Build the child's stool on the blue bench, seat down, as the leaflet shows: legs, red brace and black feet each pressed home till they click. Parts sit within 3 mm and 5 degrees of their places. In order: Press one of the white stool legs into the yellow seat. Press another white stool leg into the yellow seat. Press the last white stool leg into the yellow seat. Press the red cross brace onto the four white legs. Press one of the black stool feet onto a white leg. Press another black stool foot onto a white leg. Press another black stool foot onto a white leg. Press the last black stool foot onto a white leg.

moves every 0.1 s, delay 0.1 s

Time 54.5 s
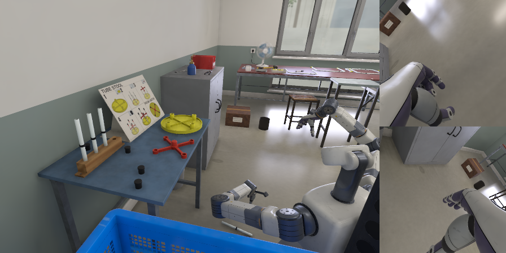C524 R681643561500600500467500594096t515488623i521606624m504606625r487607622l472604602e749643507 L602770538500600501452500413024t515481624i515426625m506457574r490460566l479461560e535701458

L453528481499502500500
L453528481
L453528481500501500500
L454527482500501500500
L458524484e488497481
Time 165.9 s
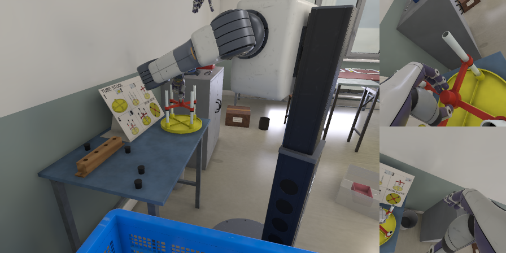C524 R514473577500600500422500563096t515488623i521606624m504606625r487607622l472604602e600474567 L485588554498600500499500400037t515480624i524428625m506428625r490458558l478459553e464535451

L501469483500497500500t500501501i500498500r500503505l501501505e483487488
L501471468500496500500r500502504l501501504e476489475
L498477455500494500500r500502503
L492489448499493499500r500500502l500501502
L486499447499493499500m501500501r500500502
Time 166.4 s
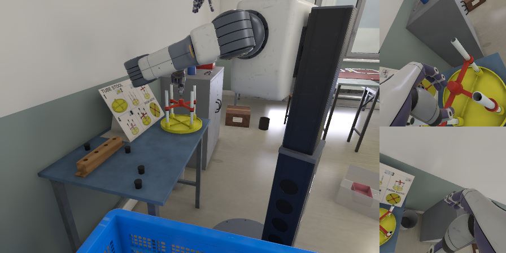C524 R514473577500600500422500563096t515488623i521606624m504606625r487607622l472604602e600474567 L485575538498600500507500400041t515481625i524426625m506425625r490460564l479461558e453531438

L480510450499493499500l500500501
L475517453499492500500
L470523457499491499500e489507453
L466525461500492499500e491505454
L464526464500492500500e494504456
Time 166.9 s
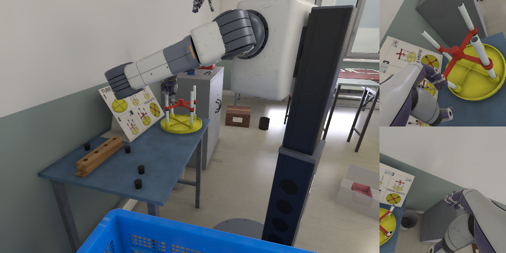C524 R514473578500600500422500563096t515488623i521606624m504606625r487607622l472604602e600474567 L472583516499600500520500402040t515481625i524426625m507425626r490460566l478461559e446535414

L463526465500492500500
L463526467500492500500
L463527467500493499500
L462527467499493500500
L461526467499493500500
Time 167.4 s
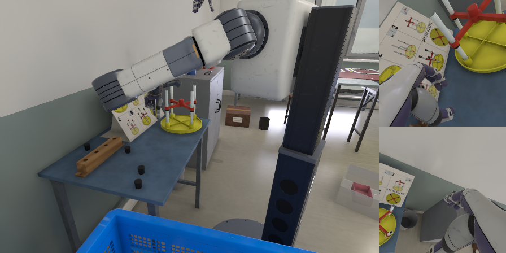C524 R514473578500600500422500563096t515488623i521606624m504606625r487607622l472604602e600474567 L453596499500600499533499406040t515481625i524426625m507425626r490460566l478461559e446537395

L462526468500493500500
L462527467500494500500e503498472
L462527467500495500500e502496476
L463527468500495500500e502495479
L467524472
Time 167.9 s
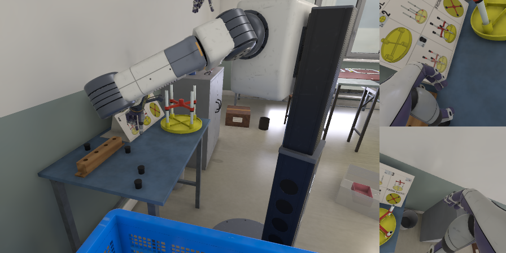C524 R514473577500600500422500563096t515488623i521606624m504606625r487607622l472604602e600474567 L435610483500600499542499409040t515481625i524426625m507425626r490460566l478461559e447536382

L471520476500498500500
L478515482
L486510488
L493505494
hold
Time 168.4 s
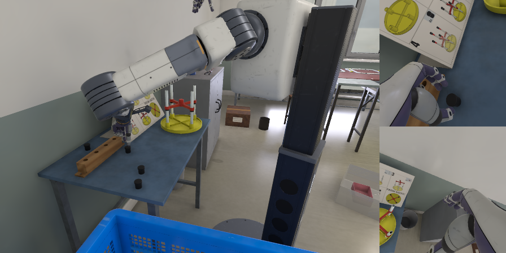C524 R514473577500600500422500563096t515488623i521606624m504606625r487607622l472604602e600474567 L425616474500600499544499410040t515481625i524426625m507425626r490460566l478461559e448535378

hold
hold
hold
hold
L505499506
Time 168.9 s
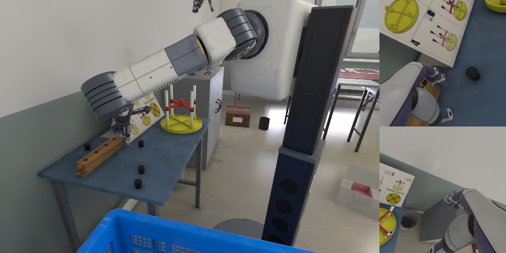C524 R514473578500600500422500563096t515488623i521606624m504606625r487607622l472604602e600474567 L425616475500600499544499410040t515481625i524426625m507425626r490460566l478461559e448535378

L510497512500501500500
L515495520501502500500
L518495525501503501500
L521497527
L519500523500502500500
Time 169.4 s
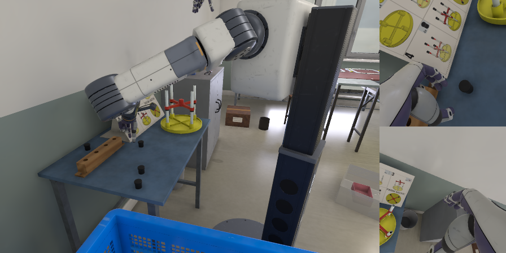C524 R514473578500600500422500563096t515488623i521606624m504606625r487607622l472604602e600474567 L432615484500600500541500409040t515481625i524426625m507425626r490460566l478461559e448538384

L515503516
L510505508500501500500
L506504503
hold
hold
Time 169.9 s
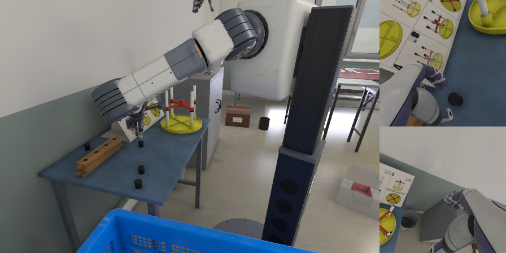C524 R514473577500600500422500563096t515488623i521606624m504606625r487607622l472604602e600474567 L437616488500600500539500408040t515481625i524426625m507425626r490460566l478461559e449541387

L500501500
hold
L500506500t500494500i500505500m500506500
L501516501
L501521501i500505500m500506500
L501519501t500495500i500505500m500506500
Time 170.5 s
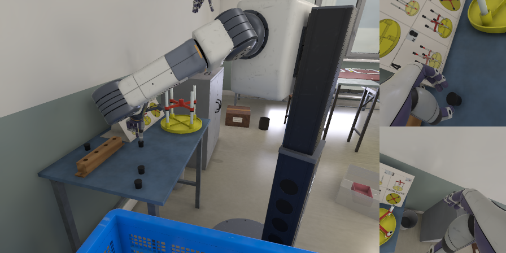C524 R514473577500600500422500563096t515488623i521606624m504606625r487607622l472604602e600474567 L437620489500600500539500408031t515476625i524430625m507430626r490460566l478461559e450544389

L500512501t500495500i500505500m500506500
L500507500t500495500i500505500m500506500
L500503500t500500499i500502500m500501499
Lt501489497i499504499m499506497r500500499l500500499
Lt502478493i499509497m499510495r500500497l501500497
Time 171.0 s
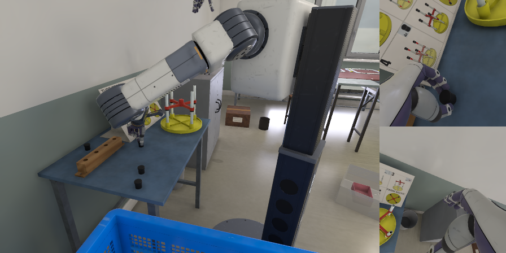C524 R515473577500600500422500563096t515488623i521606624m504606625r487607622l472604602e600474567 L437624489500600500539500408024t515474625i524435626m507435626r490460566l478461559e451545390

Lt503470489i498513495m499514494
Li498512496r500500497l501499497
L499500500t503472490r500500497l501499498
L499497500t503473490l500500498e497495500
L499492500i498513496r500500497l500500498
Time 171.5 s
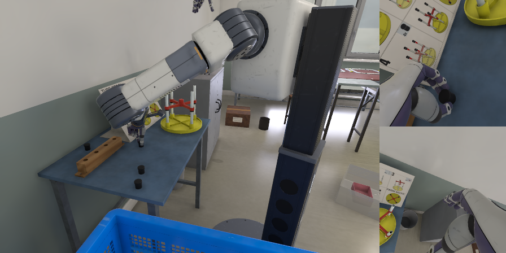C524 R514473577500600500422500563096t515488623i521606624m504606625r487607622l472604602e600474567 L437624489500600500539500408021t515471624i523435625m506436625r490460561l479460555e451545390

L500485500
L501481500r500499497l500499498
L500482500
hold
Lr500499499l500499498
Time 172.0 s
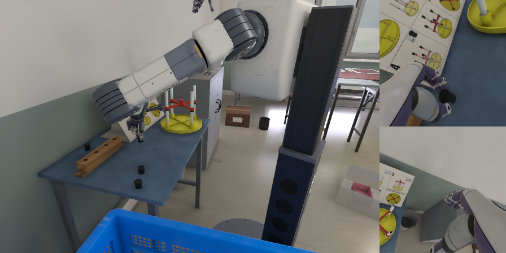C524 R514473577500600500422500563096t515488623i521606624m504606625r487607622l472604602e600474567 L437617489500600500539500408021t515471624i523435625m506436625r490459557l478459553e449541388

L500500500
hold
L501499501t502473490r499499499
L507494505
L515488511500501500500
L524480519500502500500
L530474524500503500500
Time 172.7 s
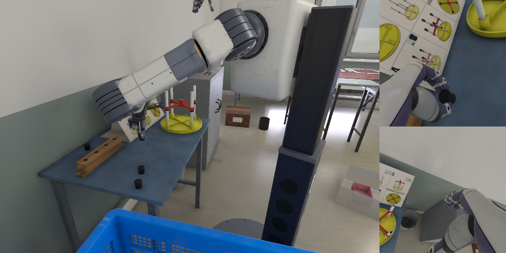C524 R514473577500600500422500563096t515488623i521606624m504606625r487607622l472604602e600474567 L441614491500600500539500408021t514471624i523435625m506436625r490458556l478458551e449542390

L535470527500504500500
L538468529500505500500e496496525
L540467529500506500500e496494529
L540466530500506500500
L540467531500507500500
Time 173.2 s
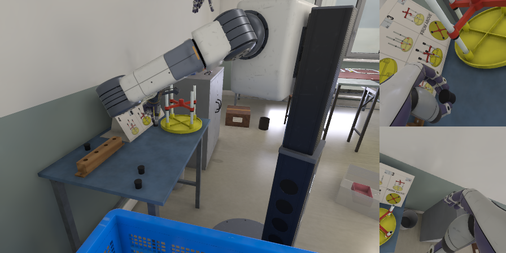C524 R514473577500600500422500563096t515488623i521606624m504606625r487607622l472604602e600474567 L459599505500600500531501405021t514471624i523435625m506436625r490458556l478458551e447540403

L539466532500507500500
L537467534500508499500
L535467536500508499500e504488544
L531468539499507500500e506485546
L529468541500507500500e509484548
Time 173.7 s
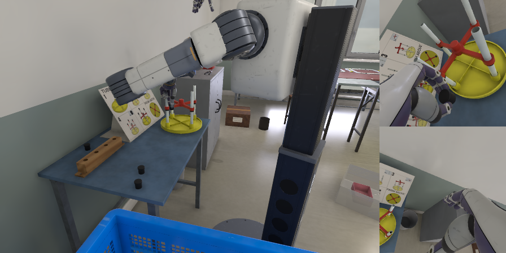C524 R514473577500600500422500563096t515488623i521606624m504606625r487607622l472604602e600474567 L477583522500600500519500402021t514471624i523435625m506436625r490458556l478458551e449536424

L528470544500507500500e513485548
L525472546500507500500e516483548
L524474548500507500500
L524475549501506500500
L525478550501505500500e528482546
